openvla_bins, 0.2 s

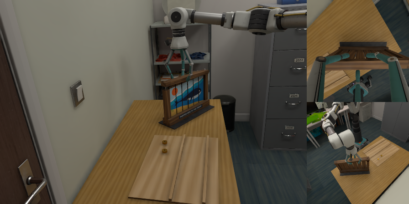R 137 -117 1248, 9 93 35, 97 -16 18, 65, tips 0 -39 200, 33 19 199, -34 19 200. Base. Camera 595, -8 -92 -38

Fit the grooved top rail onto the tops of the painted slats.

115 131 115 127 127 132 94 128 128 128 128 128 128 128 128 128 128 128 128
